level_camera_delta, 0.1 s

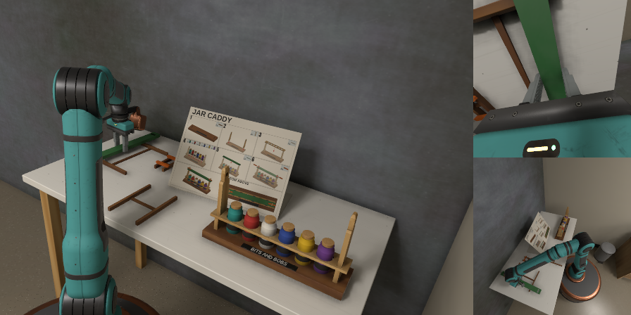R -412 709 1434, 0 100 0, -83 0 56, 37. Camera 735, 4 44 89, 100 -10 0

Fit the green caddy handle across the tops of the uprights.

R500491500500500500463
